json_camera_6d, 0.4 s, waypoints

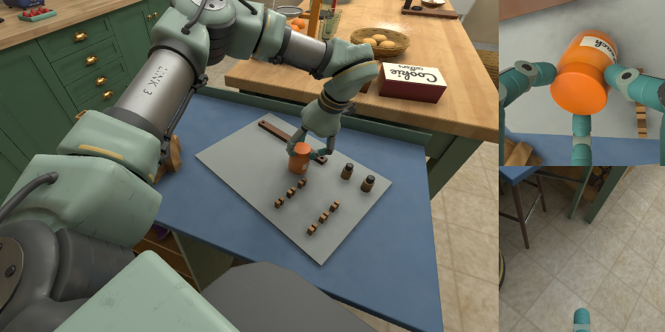R 507 323 135, -2 -20 98, 99 16 5, 142, tips 0 -82 147, 71 41 147, -71 41 147. L 141 -45 645, -21 57 79, 82 54 -17, 46, tips 0 30 147, 28 -16 147, -27 -16 147. Base. Head 38 46. Camera 520, 0 -69 -72
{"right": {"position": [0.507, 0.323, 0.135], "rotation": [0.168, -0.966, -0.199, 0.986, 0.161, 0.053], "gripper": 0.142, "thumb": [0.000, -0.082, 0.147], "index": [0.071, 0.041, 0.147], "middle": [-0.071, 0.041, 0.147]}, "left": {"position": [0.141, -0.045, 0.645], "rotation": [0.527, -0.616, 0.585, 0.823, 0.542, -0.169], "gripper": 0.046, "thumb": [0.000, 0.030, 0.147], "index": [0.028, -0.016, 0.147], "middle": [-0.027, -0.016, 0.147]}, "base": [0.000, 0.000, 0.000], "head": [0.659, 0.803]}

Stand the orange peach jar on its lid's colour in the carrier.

{"right": {"position": [0.507, 0.322, 0.135], "rotation": [0.168, -0.966, -0.198, 0.986, 0.160, 0.052], "gripper": 0.142, "thumb": [0.000, -0.082, 0.147], "index": [0.071, 0.041, 0.147], "middle": [-0.071, 0.041, 0.147]}, "left": {"position": [0.140, -0.054, 0.637], "rotation": [0.527, -0.616, 0.585, 0.823, 0.543, -0.169], "gripper": 0.028, "thumb": [0.000, 0.013, 0.141], "index": [0.005, -0.004, 0.137], "middle": [-0.006, -0.004, 0.137]}, "base": [0.000, 0.000, 0.000], "head": [0.658, 0.803]}
